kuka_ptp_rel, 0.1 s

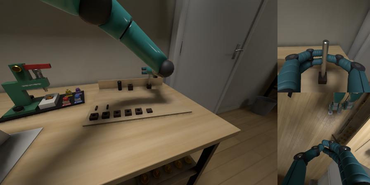R joints 98 91 -54 126 118 -102 -28, 332 -272 336, 0 1 -100, 0 100 1, 0, tips 0 -7 145, 12 3 146, -12 3 146. L joints 94 39 -114 64 -151 77 38, 710 368 129, 66 71 -25, 73 -68 0, 5, tips 0 13 128, 12 -8 130, -12 -9 130. Torso joints 468. Base. Head 37 26. Camera 181 55 268, 72 54 -44, 60 -80 0

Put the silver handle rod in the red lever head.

R: PTP_REL {A1 0.03, A2 -0.03, A3 0.01, A4 0.02, A5 0.01, A6 -0.01, A7 0.06}
L: PTP_REL {A1 2.25, A2 3.28, A3 0.32, A4 4.41, A5 1.98, A6 0.19, A7 -2.96}
L: GRIP(0.0)
